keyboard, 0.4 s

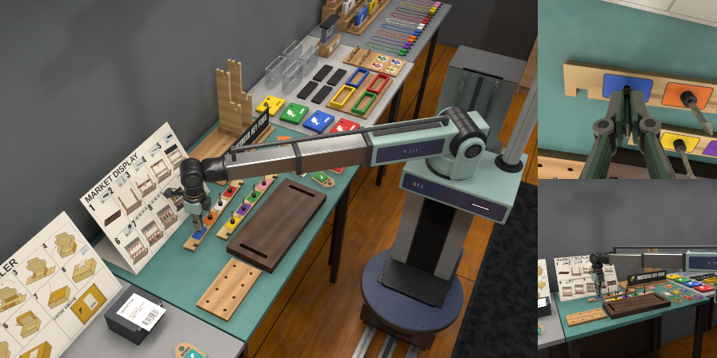R -224 1294 1161, 1 100 0, 25 0 97, 6. Base. Camera 2148, 0 68 73, 100 0 0

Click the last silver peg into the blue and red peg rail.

> f7 x6
